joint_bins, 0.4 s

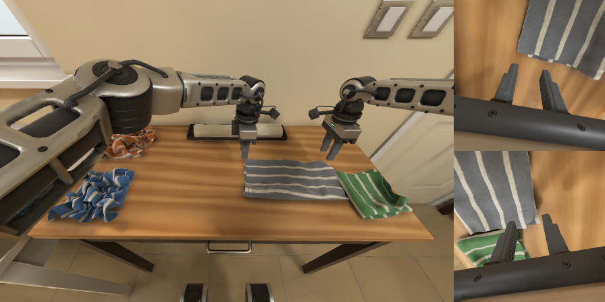R joints 99 47 -118 73 -75 78 -66, 497 -343 867, -13 -1 -99, 99 -3 -13, 36. L joints 93 -9 -113 49 -69 77 -36, 502 -59 868, -8 0 -100, -100 0 8, 32. Torso joints 385. Base. Head 0 46. Camera 121 0 1260, 70 0 -72, 0 -100 0

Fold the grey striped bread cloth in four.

147 132 125 160 125 126 194 95 154 164 128 178 123 130 139 88 128 128 128 128 128 128
